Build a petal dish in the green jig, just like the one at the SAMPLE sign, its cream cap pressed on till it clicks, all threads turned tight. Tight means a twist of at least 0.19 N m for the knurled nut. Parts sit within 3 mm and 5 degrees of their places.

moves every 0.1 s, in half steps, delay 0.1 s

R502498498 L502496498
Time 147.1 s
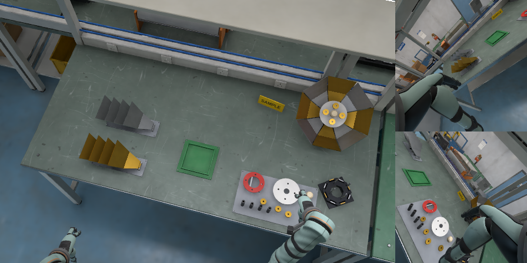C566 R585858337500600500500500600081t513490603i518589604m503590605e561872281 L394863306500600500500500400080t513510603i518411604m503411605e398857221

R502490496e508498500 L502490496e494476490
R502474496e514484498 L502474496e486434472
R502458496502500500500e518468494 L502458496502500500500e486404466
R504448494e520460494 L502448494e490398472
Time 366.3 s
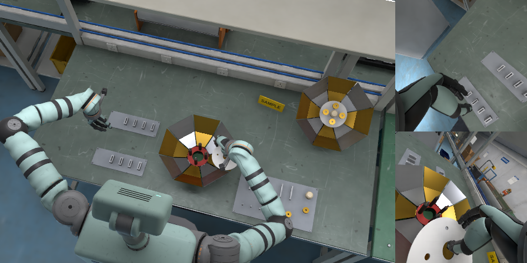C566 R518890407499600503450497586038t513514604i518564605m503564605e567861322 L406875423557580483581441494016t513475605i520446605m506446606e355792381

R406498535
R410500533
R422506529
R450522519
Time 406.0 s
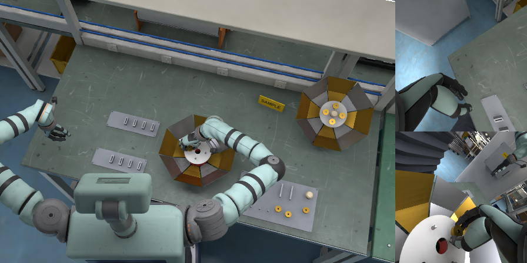C566 R489902412501600500400501509019t513524604i520555605m506555605e562836365 L367875414560580499579441516016t513475605i520446605m506446606e328792359

R500498496502592502500e515534462
R500498498502596502500
R500498498504604500500
R500496498504606500500
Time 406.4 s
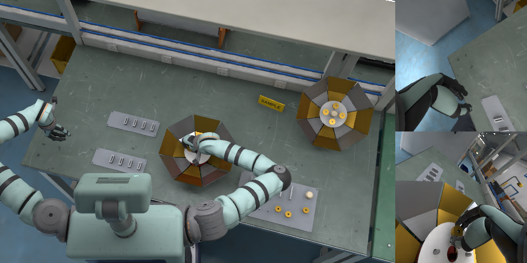C566 R488902412500600498434502575018t513524604i520555605m506554605e565841358 L367876414560580499579441516016t513475605i520446605m506446606e328792359

R500496500504608498500
R500498500504608498500
R500496500504608498500
R502496500502606496500
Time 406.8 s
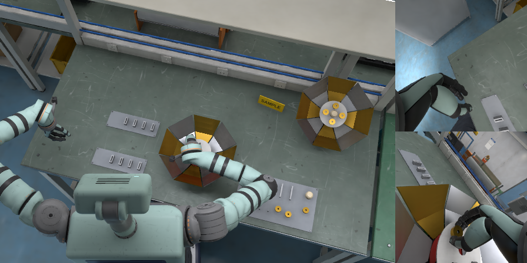C566 R488902412499600499511501599019t513523604i520555605m506554605e554859356 L367875414560580499579441516016t513475605i520446605m506446606e328792359

R500496500502604496500
R500494500502588496500e327600444
R500496498502564496500t501511498i500498500
R502498496500540496500t501506499i500499500m500497499e396530467
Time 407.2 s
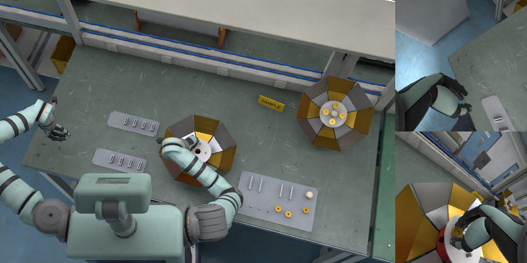C566 R488902413498600500576501564019t512522604i520554604m506554605e523882349 L367876414560580499579441516016t513475605i520446605m506446606e328792359

R502496496502518496500t501500500i500499500m500499500
Rt501498500i500501500m500500499
R504496498t501497500i500501500m500501500
Rt501497500i500502500m500502500
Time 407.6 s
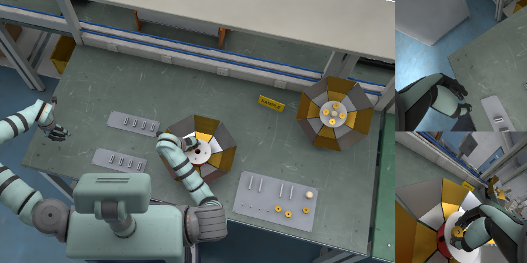C566 R488902412500600500587500549021t512522604i520555605m506555605e510886344 L366876414560580499579441516016t513475605i520446605m506446606e328792359

Ri500503500
Rt500498500i500501500m500502500
Rt500499500i500502500m500503500
Ri500502500m500503500
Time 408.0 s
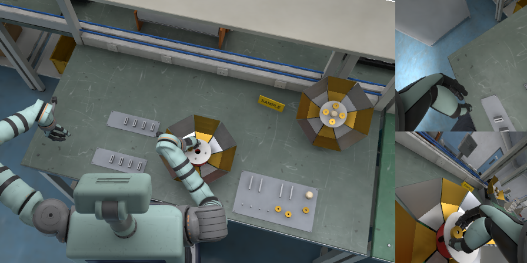C566 R488902412500600501587500549026t512519604i520557605m506557605e510886344 L366876414560580499579441516016t513475605i520446605m506446606e328792359

hold
R502498498500488500500i500502500
R502498498500466500500e558490509
R502496500500438500500e602476517
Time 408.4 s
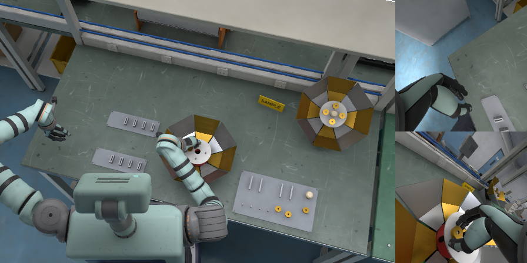C566 R488902412500600501585499553029t512518604i520559605m506560605e512886345 L366876414560580499579441516016t513475605i520446605m506446606e328792359

R502496500500412500500
R502498498498396502500
R504498496496392502500
R504496496498392502500
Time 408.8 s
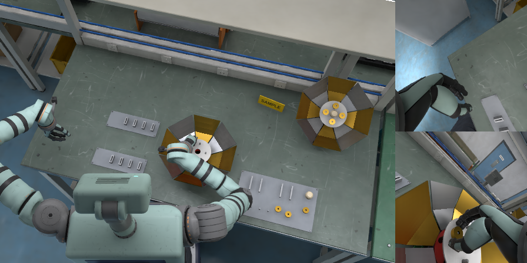C566 R488902412501600501539499592029t512518604i520560605m506560605e541874351 L366876414560580499579441516016t513475605i520446605m506446606e328792359

R500496498498392502500
R498496498498390502500
R500496498498390504500
R502494498498392504500
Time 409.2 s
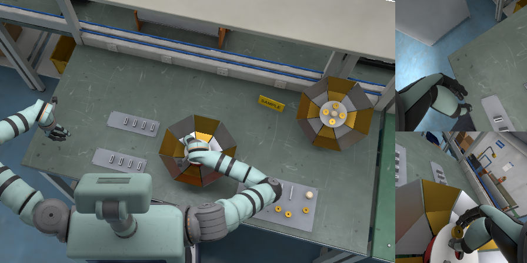C566 R488903412502600500458501591029t512518604i520560605m506560605e561853353 L367875414560580499579441516016t513475605i520446605m506446606e328792359

R504494500500394504500
R504494502500394502500
R500494502498394502500
R496494500498392504500
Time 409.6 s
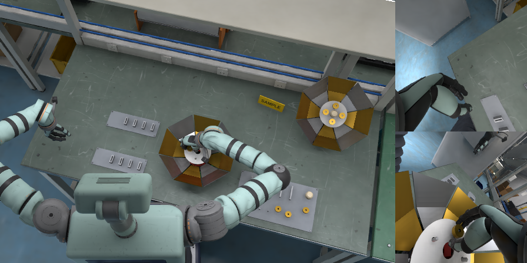C566 R489903412502600501405502531029t512518604i520560605m506560605e564839361 L367876414559580499579441516016t513475605i520446605m506446606e328792359

R496494498498390504500
R498494498498390500500
R498496498500392500500
R498496498500392500500
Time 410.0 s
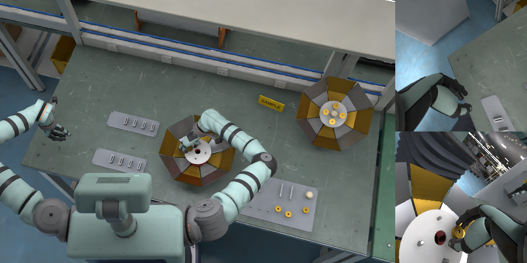C566 R489902412500600500413500450029t512518604i520560605m506560605e553841372 L367876414559580499579441516016t513475605i520446605m506446606e328792359

R498496498500392498500
R500496498500392498500
R500496498500392498500
R500496498500390498500e438482531
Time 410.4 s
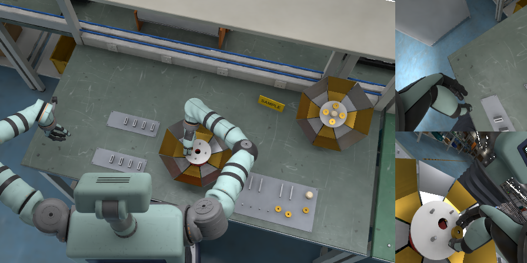C566 R489902412499600500478500403029t512518604i520560605m506560605e537839383 L367876414560580499579441516016t513475605i520446605m506446606e328792359

R500496498502390498500
R500496500502392498500
R500496500500392498500e474484512
R500498498500392498500t500505500i500496500m500495500e486478510
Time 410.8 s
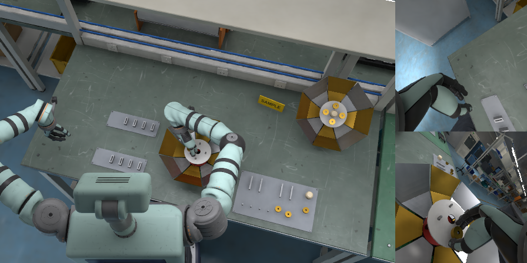C566 R489902412499600500557501418029t512518604i520560605m506560605e527837387 L366876414560580499579441516016t513475605i520446605m506446606e328792359

R502498498500392498500
R502496498500408500500m500495500e514500496
R500496498502434500500t500499500i500496500m500495500
R502498498502460500500m500499500
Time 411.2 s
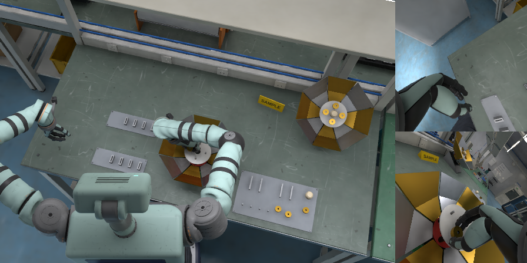C566 R489902412500600500599500483022t513521604i520556605m506556605e528834388 L366876414560580499579441516016t513475605i520446605m506446606e328792359

R502498498500484500500i500496501
Rt500505499i500501500m500499499
Rt501509498i499499499m500496498
hold
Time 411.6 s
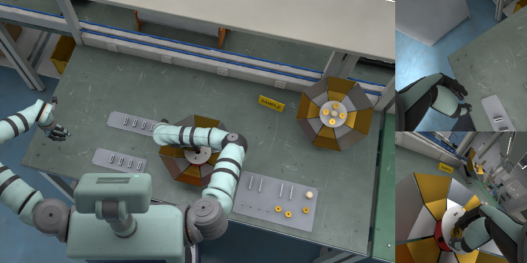C566 R489902412500600500600500501021t512520604i520554606m506555605e529836387 L367875414560580499579441516016t513475605i520446605m506446606e328792359

Rt501507499i499497499
Rm499495499
hold
Rt501506499i500498500e504524490
Rm500496499e506542484
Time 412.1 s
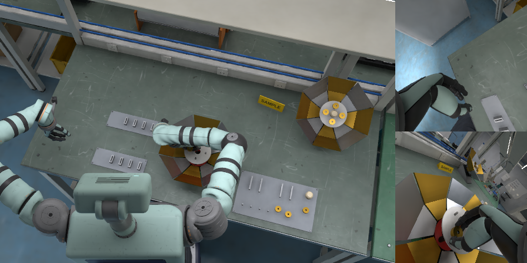C566 R488902412500600500600500501019t512522604i519554605m505554605e529836387 L366876414560580499579441516016t513475605i520446605m506446606e328792359

R502498498500504500500e502538486
R502498498500524500500e492514496
R502498498502548500500t500506499
R502498496500574500500
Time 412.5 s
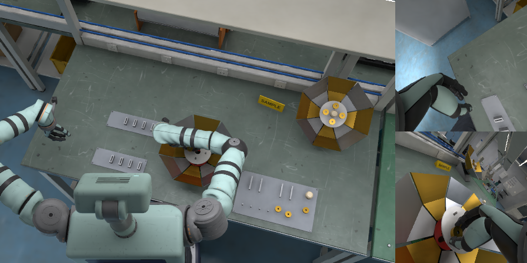C566 R489902412500600500600500493019t512522604i520554605m505554606e530842385 L366875414560580499579441516016t513475605i520446605m506446606e328792359

R502498496500596500500
R502498498500606500500e490486508
R502498498500606502500
R502498498500606502500
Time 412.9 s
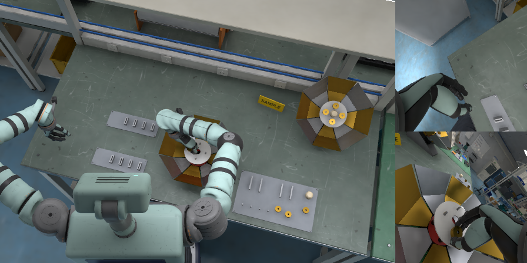C566 R488902412501600500572500431020t511522604i520554605m505554606e526836388 L366876414560580499579441516016t513475605i520446605m506446606e328792359

R502496498500606500500t503506499m500496498
R502496498500606500500
R504498498502606502500
R504498498502608502500
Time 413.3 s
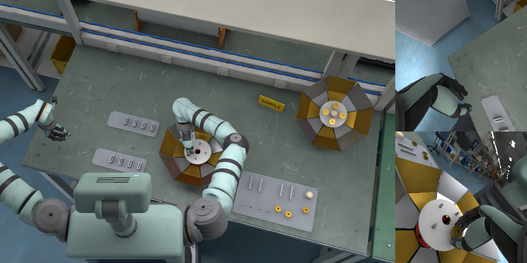C566 R488902412501600500498500400019t511523604i520555605m505554605e532836386 L366876414560580499579441516016t513475605i520446605m506446606e328792359

R504498498500608502500
R504498498500606502500
R502498498502606502500
R502498498502606502500
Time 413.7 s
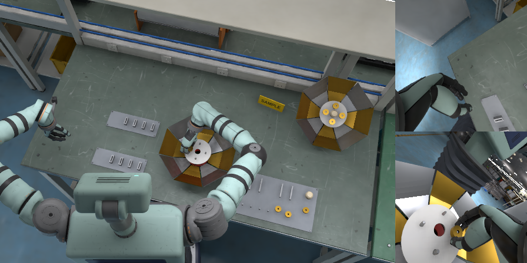C566 R488902412501600500425500434019t511523604i520555605m506554605e548838376 L366876414560580499579441516016t513475605i520446605m506446606e328792359

R504498496502606502500t505506499
R504498496502608500500
R504498496502606500500
R500498492502600502500e530502464
